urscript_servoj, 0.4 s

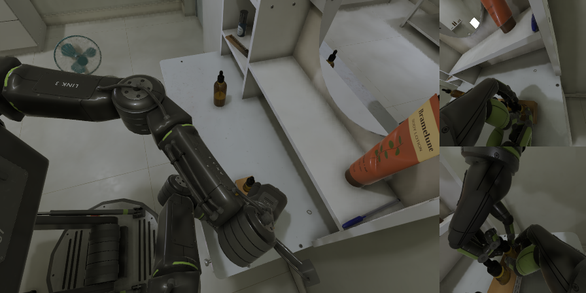R joints 89 7 -120 95 -149 103 23, 571 -65 39, 87 14 -48, 15 -99 -1, 7, tips 16 32 123, 15 64 125, 7 45 63, -10 43 56, -22 42 51. L joints 88 -11 -91 54 53 -99 105, 576 -64 73, 0 0 -100, -75 -66 0, 15, tips 16 -30 124, 24 -61 125, 6 -59 125, -10 -40 64, -21 -39 58. Torso joints 278. Base. Camera 428 -161 594, 13 50 -86, 98 -19 4
servoj([1.5451, 0.1248, -2.0946, 1.6613, -2.5943, 1.7985, 0.3972]) # right
rq_move(236) # right
set_thumb([0.016, 0.032, 0.123]) # right
set_index([0.015, 0.064, 0.125]) # right
set_middle([0.007, 0.045, 0.063]) # right
set_ring([-0.010, 0.043, 0.056]) # right
set_little([-0.022, 0.042, 0.051]) # right
servoj([1.5435, -0.1979, -1.5892, 0.9485, 0.9326, -1.7276, 1.8240]) # left
rq_move(215) # left
set_thumb([0.016, -0.030, 0.124]) # left
set_index([0.024, -0.061, 0.125]) # left
set_middle([0.006, -0.059, 0.125]) # left
set_ring([-0.010, -0.040, 0.064]) # left
set_little([-0.021, -0.039, 0.058]) # left
set_torso([0.278])
set_base([0.000, 0.000, 0.0000])

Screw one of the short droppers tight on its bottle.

servoj([1.5391, 0.1247, -2.0970, 1.6567, -2.5939, 1.7928, 0.3987]) # right
rq_move(255) # right
set_thumb([0.021, 0.073, 0.101]) # right
set_index([0.026, 0.019, 0.097]) # right
set_middle([0.007, 0.044, 0.064]) # right
set_little([-0.022, 0.042, 0.050]) # right
servoj([1.5500, 0.0945, -1.5998, 1.3263, 0.9525, -1.2943, 1.2477]) # left
rq_move(255) # left
set_thumb([0.016, -0.041, 0.121]) # left
set_index([0.023, -0.055, 0.124]) # left
set_middle([0.006, -0.055, 0.124]) # left
set_ring([-0.010, -0.040, 0.059]) # left
set_little([-0.020, -0.040, 0.055]) # left
set_torso([0.279])
set_base([0.000, 0.000, -0.0001])
